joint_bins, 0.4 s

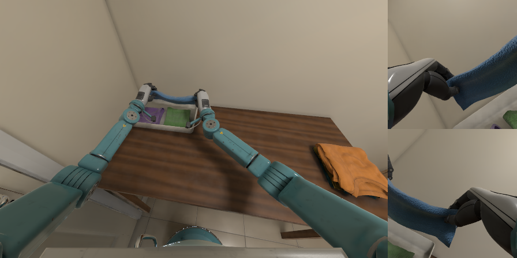R joints 48 5 -50 67 -69 -33 111, 708 -13 961, 84 26 -48, 52 -9 85, 4, tips 15 37 126, 21 55 127, 4 56 126. L joints 45 18 -26 63 -105 -3 136, 753 211 961, 83 -18 -53, -52 10 -85, 4, tips 15 -39 123, 21 -58 125, 4 -57 124. Torso joints 301. Base. Head 0 49. Camera 150 1 1353, 66 0 -75, 0 -100 0

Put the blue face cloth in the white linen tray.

128 128 128 129 129 128 127 0 128 128 128 128 128 128 128 128 128 126 126 132 130 127 130 125 0 128 128 128 128 128 128 128 128 128 128 171 157 135 128 128
